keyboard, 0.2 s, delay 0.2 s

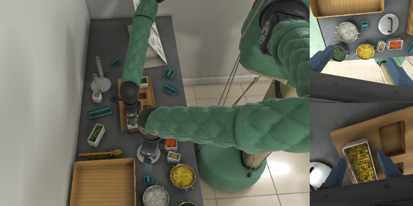R -116 1136 745, 0 100 0, -8 0 100, 66. L -12 890 434, 0 100 0, 24 0 97, 110. Base. Camera 2017, 0 81 59, 100 1 0

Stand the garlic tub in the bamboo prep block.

R> a16 r3 w12 e8 x12
